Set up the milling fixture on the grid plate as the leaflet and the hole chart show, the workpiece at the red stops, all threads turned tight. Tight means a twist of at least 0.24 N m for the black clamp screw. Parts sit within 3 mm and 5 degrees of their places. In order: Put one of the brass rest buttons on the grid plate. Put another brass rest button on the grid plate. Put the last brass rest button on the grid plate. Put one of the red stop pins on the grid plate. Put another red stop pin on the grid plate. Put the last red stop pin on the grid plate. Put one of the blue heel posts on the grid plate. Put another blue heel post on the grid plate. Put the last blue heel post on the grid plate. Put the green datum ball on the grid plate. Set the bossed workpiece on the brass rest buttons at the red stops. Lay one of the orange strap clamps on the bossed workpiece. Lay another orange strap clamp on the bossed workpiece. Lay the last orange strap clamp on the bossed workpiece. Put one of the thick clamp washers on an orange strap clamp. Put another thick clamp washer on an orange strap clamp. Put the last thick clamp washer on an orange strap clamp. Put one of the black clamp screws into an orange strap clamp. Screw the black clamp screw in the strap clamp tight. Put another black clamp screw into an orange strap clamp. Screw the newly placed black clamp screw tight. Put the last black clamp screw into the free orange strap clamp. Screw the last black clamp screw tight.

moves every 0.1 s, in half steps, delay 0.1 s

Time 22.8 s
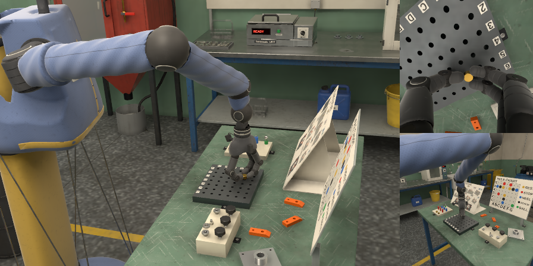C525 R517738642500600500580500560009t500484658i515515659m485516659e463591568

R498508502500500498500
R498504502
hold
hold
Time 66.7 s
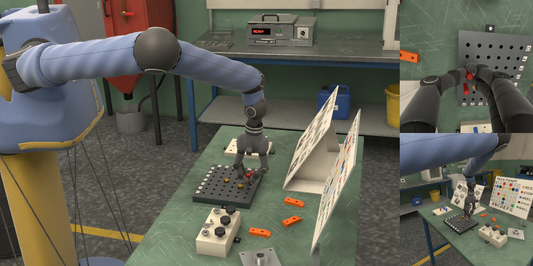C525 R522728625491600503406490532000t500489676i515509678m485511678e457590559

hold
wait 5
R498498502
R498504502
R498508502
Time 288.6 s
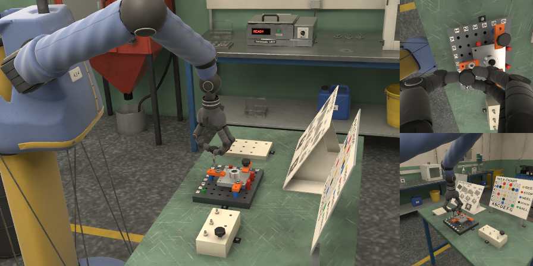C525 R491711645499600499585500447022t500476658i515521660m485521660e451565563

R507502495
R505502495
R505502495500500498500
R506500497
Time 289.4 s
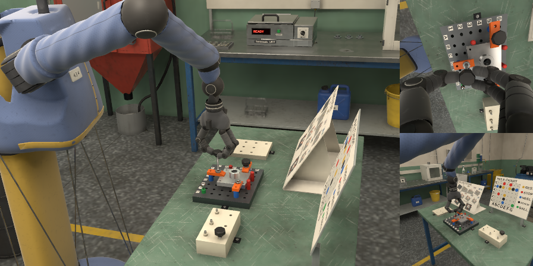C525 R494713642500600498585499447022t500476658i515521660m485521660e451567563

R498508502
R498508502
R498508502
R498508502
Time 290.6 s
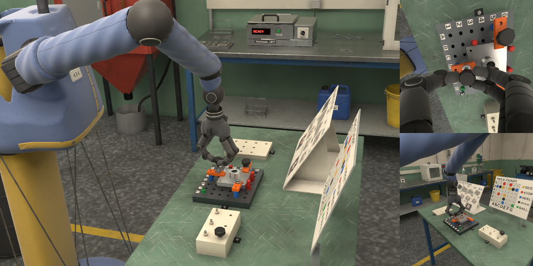C525 R494721642500600498585499447022t500476658i515521660m485521660e454572564

R498508502
R500510502
R500510502
R498508502
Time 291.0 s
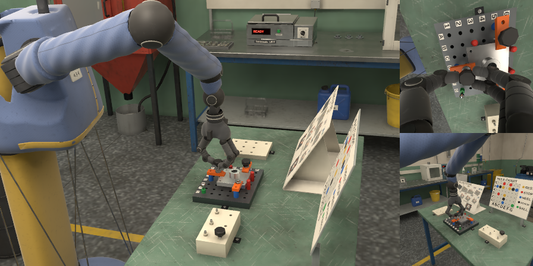C525 R494723642500600498585499447022t500476658i515521660m485521660e455574564

R498508502
R498508500
R498508500
R498508502
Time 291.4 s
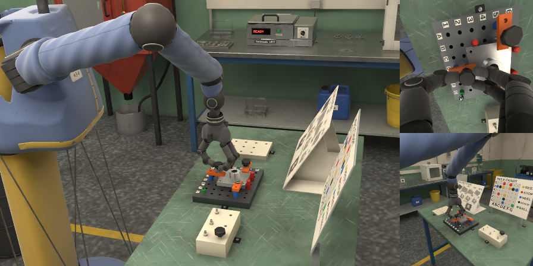C525 R495726642500600498585499447022t500476658i515521660m485521660e456576564

R496506503
R498496502
hold
R498498502
hold
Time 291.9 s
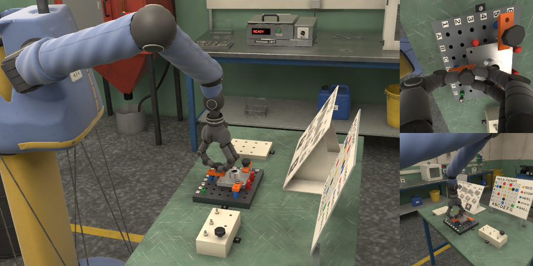C525 R494726642501600498585499447022t500476658i515520660m485520660e456576564

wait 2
R498498502500542500500
R500498502502584500500t500506498i500496499
R500498502502598500500e499532482
R500498502500600500500
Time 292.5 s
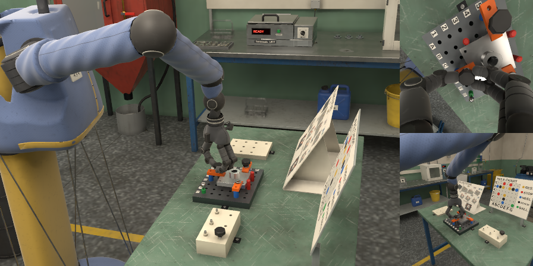C525 R494726642500600499557499418022t500475658i515520660m485520659e456579562

R501498504500598500500
R500498502502596500500e497532484
R500498502502596498500
R502498502500596498500
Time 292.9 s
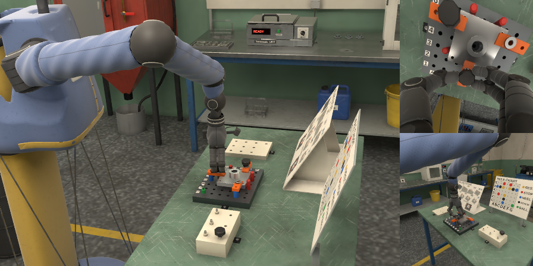C525 R495726642499600499487499401022t500476659i515520660m485520660e455585558

R502498502500596500500e498526486
R502498502502596500500
R500498500502596500500
R500498500500594500500e498526488
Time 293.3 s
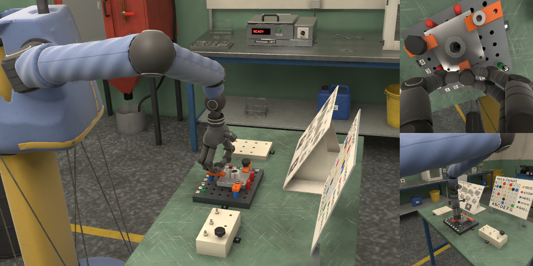C525 R495726643500600500425500434022t500476659i515520660m485520660e455590555

R500500500500596498500
R500500500500596498500e499524492
R500498498500596500500
R500498498500594500500e496522488
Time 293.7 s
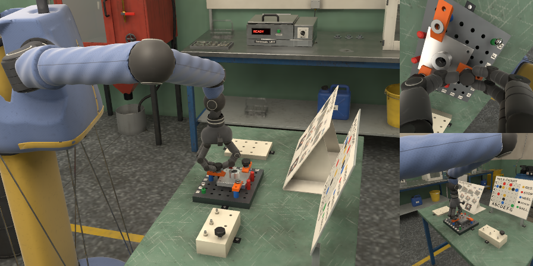C525 R495726642500600500400500501022t500476659i515520660m485520660e454595553

R500500498500596500500
R498500498500596500500e496522488
R498498498500594500500
R498500498500594500500
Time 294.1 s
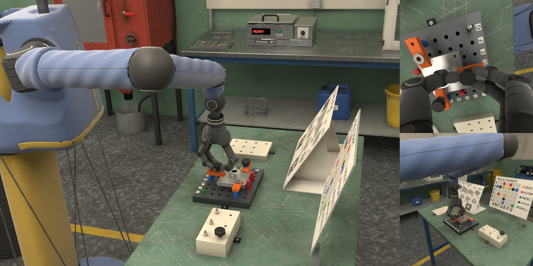C525 R495726642500600500426500567022t500477659i515520660m485521660e454600551

R498500498500596500500e497520492
R498500498500596500500
R498500500500596500500
R498500500500596500500e496522490
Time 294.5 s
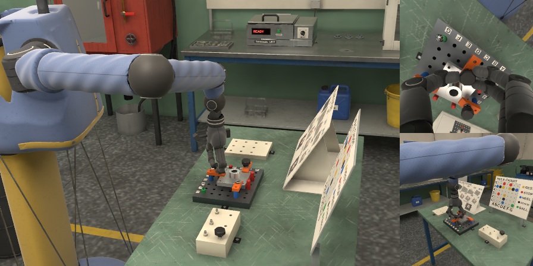C525 R495726642500600500489500599022t500477659i515521661m485521660e453604549

R496500501500596500500
R496500501500594500500
R498500500500596500500e497520494
R498500500500596500500
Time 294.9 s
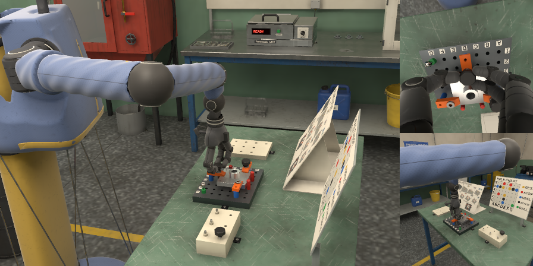C525 R494727642500600500557500582022t500477658i515521660m485521660e453608548

R498498500500594500500
R498500500500594500500e497520494
R498500500500596500500
R498500500500590500500t500503499i500496499m500496499e497512494
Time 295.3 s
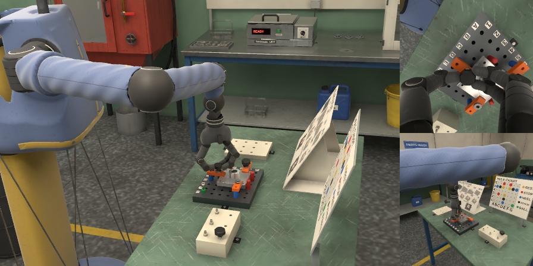C525 R494727642500600500597500523022t500477658i515521660m485521660e452612547

R498500500500554500500t500501500i500499500m500499500e500496502
R498500500500514500500t500499500i500501500m500501500
R498500500500486500500t500498500i500503500m500503500e500490502
R498500500500466500500t500497500i500504500m500504500
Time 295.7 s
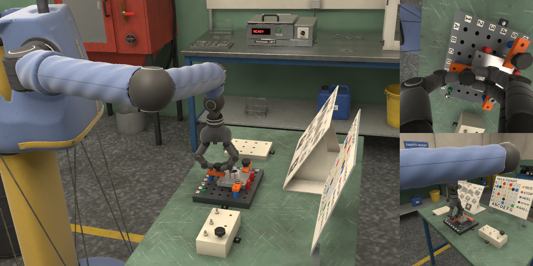C525 R494727642500600500600500492024t500475659i515522661m485521660e453612548

R498498500500440500500t500497500i500503500m500504500
R498498500500418500500e498488500
R498496502500406500500
R498496502498404500500
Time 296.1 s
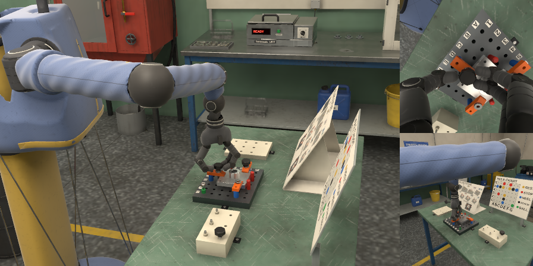C525 R494727642500600500591500541031t500472659i515526661m485525660e453609548

R500496500498406500500e500482502
R500498502500406500500
R500496502500406500500i500501500
R498496500498404500500i500500499e500482502
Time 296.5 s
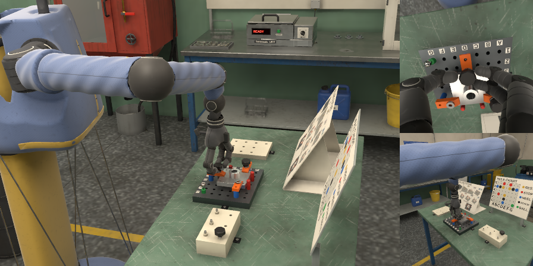C525 R495727642500600500541500591031t500472659i515526661m485526660e453605549

R500498502500406500500
R501498504500406500500t500501500e501482504
R500498502498406500500
R501496504500406498500
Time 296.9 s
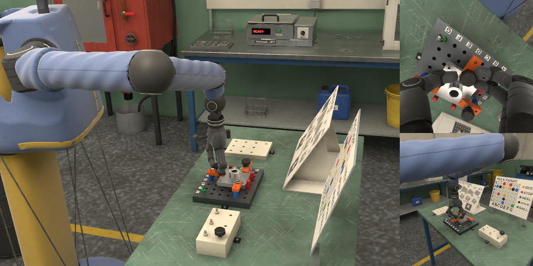C525 R495727642500600500471500596031t500472659i515526660m485526660e453601550

R499498504500406500500e501484506
R498496502500404500500
R501496504500406500500e501480508
R499498504498406500500
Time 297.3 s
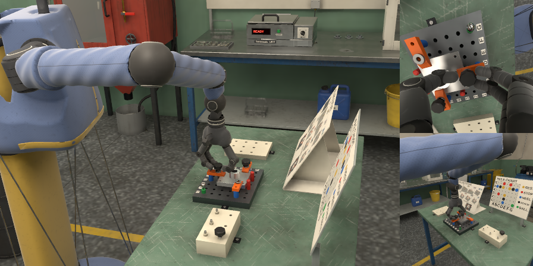C525 R495727642500600500415500552031t500473659i515526660m485526660e454597552

R499496504498406498500
R499496504500406498500e501482508
R499496504500406500500
R496498503500406500500
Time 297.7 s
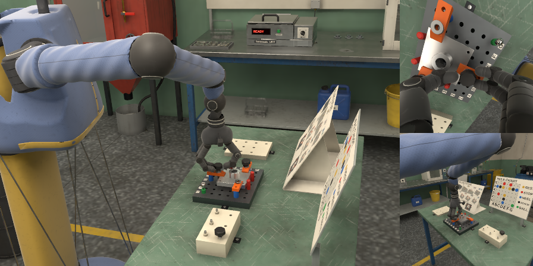C525 R495727642500600500401500484031t500473659i515526660m485526660e455592554

R498498502500406500500e502482512
R498496502498406500500
R497496505500406500500
R496498503500404500500e499480508
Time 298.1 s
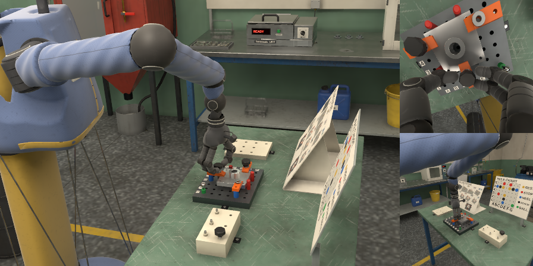C525 R495727642500600500437500423031t500473659i515526660m485526660e455587557

R496496503500406500500
R496496503500406500500
R496496503500406498500e500478512
R496498503498406498500
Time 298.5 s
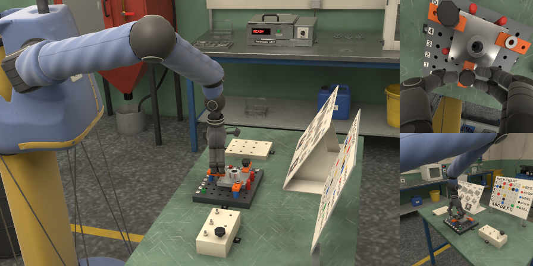C525 R495727643500600500503500400031t500473659i515526660m485526660e455582560

R497498505500412500500t500505500i500495500m500495500
R498498502500430500500e498518488
R498496500500452500500i500495500m500495500
R498498498500476500500t500499499i500499500m500499500e498516490
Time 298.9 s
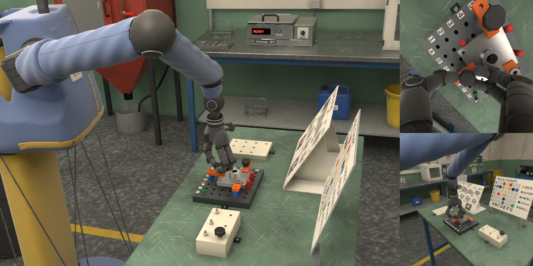C525 R494727643500600500558500419024t500476659i515522660m485522660e455579561

Rt500501498i500499499m500499499
Rt500504497i500498498m500498498
Ri500498499m500498499
R498496502500514500500t500505498i500497499m500497499
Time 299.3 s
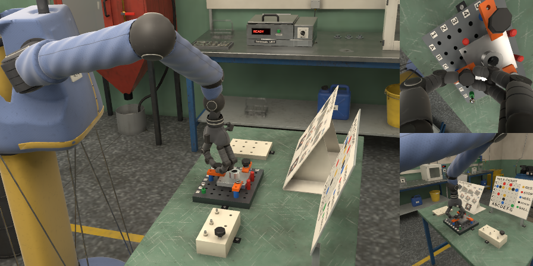C525 R494727642500600500564500423024t500475658i515521659m485521659e455581560

R498496502500550500500
R500496502500582500500
R500496502500596500500i500497499e500526486
R500498502500596500500t500505498i500496499m500497499
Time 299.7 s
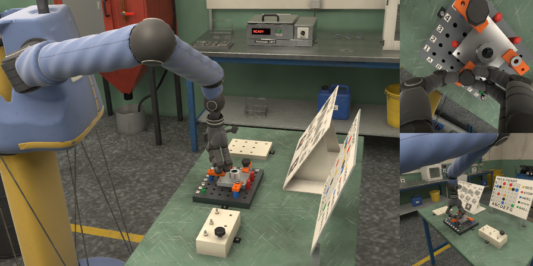C525 R495727643500600500516500401023t500476658i515521660m485521660e455585558

R500498502500598500500t500506498m500496499
R500496502500598500500e498526486
R500498500500598500500
R500498500500598500500t500506497e498528488
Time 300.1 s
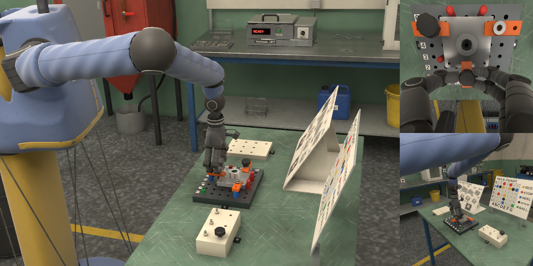C525 R495727643500600500453500412022t500476659i515521660m485521660e455589556

R500498500500598500500i500496498
R500498500500596500500e498524490
R498498500500598500500
R498498500500596498500e496524486
